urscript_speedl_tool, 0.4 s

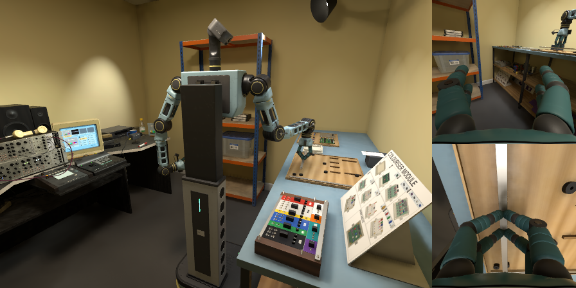R 564 494 1338, 0 100 0, 89 0 -45, 0, tips 19 -8 128, 19 6 130, -19 7 128, -19 -7 129. L -171 554 1461, 85 -10 51, 51 -4 -86, 112, tips 19 66 131, 19 -66 131, -19 -66 131, -19 66 131. Base. Camera 1401, -1 28 96, 100 2 0

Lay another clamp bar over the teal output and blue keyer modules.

speedl(in_tool([-0.103, 0.100, 0.001, 0.01, 0.01, -0.02]), a=5) # right
rq_move(255) # right
set_thumb([0.000, 0.000, 0.000]) # right
set_index([0.000, 0.000, 0.000]) # right
set_middle([0.000, 0.000, 0.000]) # right
set_ring([0.000, 0.002, -0.002]) # right
speedl(in_tool([0.000, 0.000, 0.000, 0.00, 0.00, 0.00]), a=5) # left
rq_move(0) # left
set_thumb([0.000, 0.000, 0.000]) # left
set_index([0.000, 0.000, 0.000]) # left
set_middle([0.000, 0.000, 0.000]) # left
set_ring([0.000, 0.000, 0.000]) # left
set_base([0.000, 0.000, 0.000])
